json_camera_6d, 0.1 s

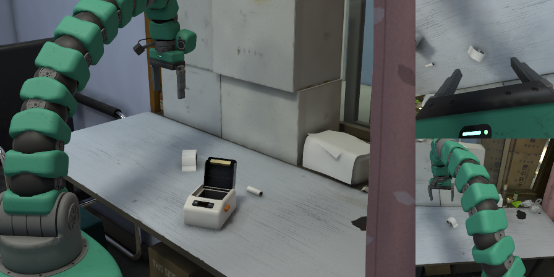R -115 -141 1648, 3 94 35, -65 -25 72, 110. Camera 677, -3 -94 -35
{"arm": {"position": [-0.115, -0.141, 1.648], "rotation": [-0.760, 0.248, -0.601, -0.649, -0.248, 0.719], "gripper": 0.110}}

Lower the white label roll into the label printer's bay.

{"arm": {"position": [-0.115, -0.135, 1.650], "rotation": [-0.761, 0.248, -0.600, -0.648, -0.250, 0.719], "gripper": 0.110}}
